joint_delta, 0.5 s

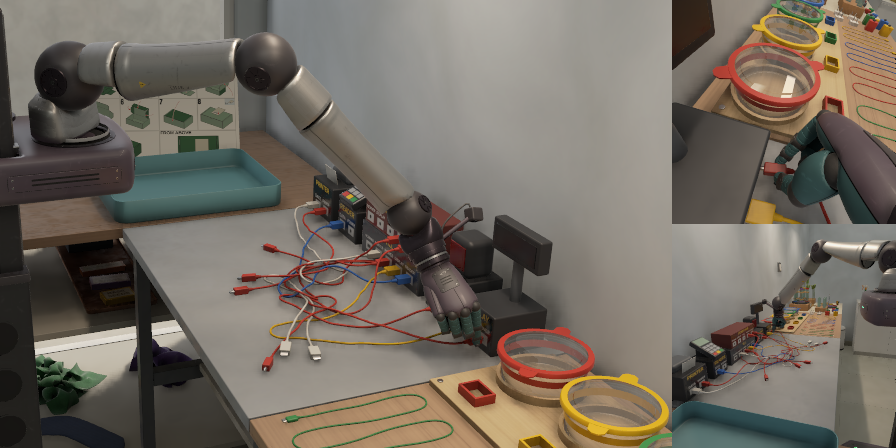R joints 40 82 18 57 92 -34 -44, 629 -422 36, 36 -1 -93, -13 -99 -4, 0, tips 10 35 123, 16 55 126, 7 45 63, -10 43 56, -22 42 51. Torso joints 812. Base. Camera -229 -1652 799, 41 84 -36, 91 -42 4

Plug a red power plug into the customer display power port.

R495503491502477528535499t514532485i508464479m500500500r500500500l500500500 B500500500
